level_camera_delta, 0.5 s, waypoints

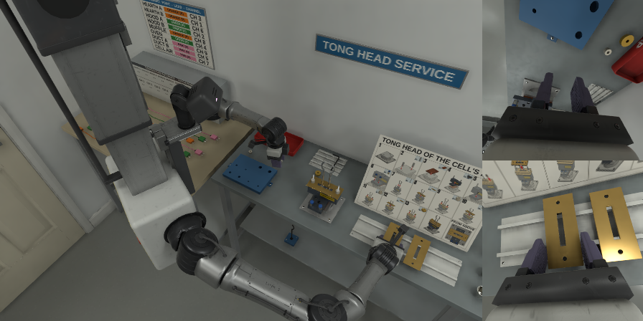R 436 1178 615, 44 65 62, 82 0 -57, 58. L 63 1082 964, 8 100 -3, 36 0 93, 34. Base. Camera 1215, -6 74 67, 100 8 0

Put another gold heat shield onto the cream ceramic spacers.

R499472501501494500490 L410545629500542500500 B500500500
